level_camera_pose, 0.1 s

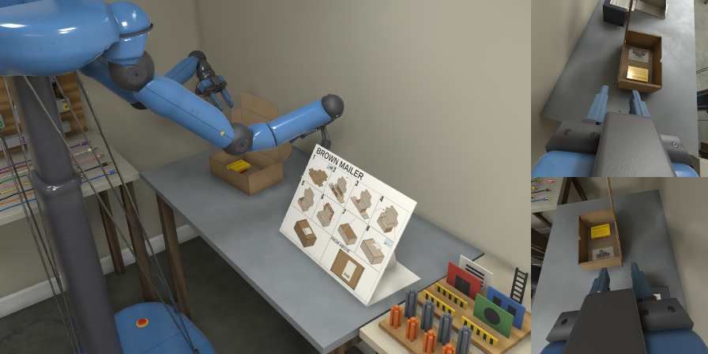R 59 793 1690, -47 68 56, 77 0 64, 40. L -205 795 2005, 48 69 -55, -76 1 -65, 41. Base. Camera 1803, -3 49 87, 100 6 0
R515698673453568556577500564040 L449699751548569445424501435041 B500500500

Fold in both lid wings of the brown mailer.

R515698672 L449698751547568444423500436039
